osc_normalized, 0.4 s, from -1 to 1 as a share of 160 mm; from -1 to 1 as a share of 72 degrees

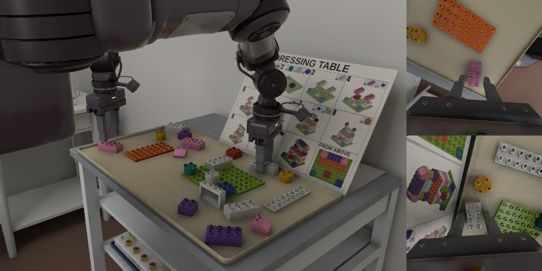R 607 -53 25, 0 0 -100, -93 -36 0, 42. L 376 315 54, 0 0 -100, -91 -42 0, 42. Base. Camera -60 -610 422, 60 72 -35, 77 -64 0

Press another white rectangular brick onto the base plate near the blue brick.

[0.002, -0.002, 0.001, -0.001, 0.001, 0.000, 0.96, 0.000, 0.000, 0.000, 0.000, 0.000, 0.000, 0.24, 0.000, 0.000, 0.000]
